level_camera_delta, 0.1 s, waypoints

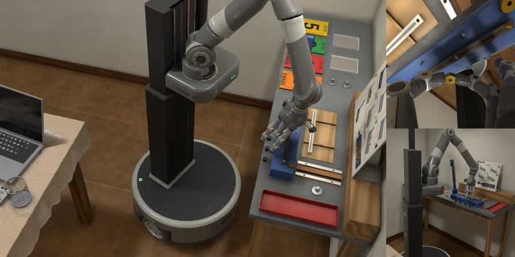R 407 1399 1260, -10 98 14, -80 0 -60, 15, tips 0 -21 157, 30 94 176, 0 18 160, -30 95 176. Base. Camera 1495, 2 74 67, 100 -2 0

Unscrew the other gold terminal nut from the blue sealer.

R483500458500468500485t500505497i500500500m500492496r500500500 B500500500
